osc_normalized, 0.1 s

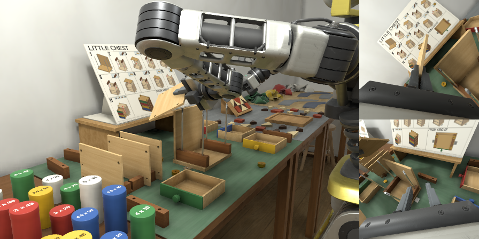R 458 -169 198, 61 52 -60, 64 -77 -2, 34. L 477 103 244, 95 -21 -23, -30 -48 -82, 5. Base. Camera -81 825 383, 59 -77 -23, -79 -61 0

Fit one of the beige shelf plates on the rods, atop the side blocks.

[0.028, -0.005, 0.013, 0.001, -0.012, 0.005, 0.38, -0.074, -0.143, -0.021, 0.135, -0.135, -0.131, 1.00, 0.000, 0.000, 0.000]
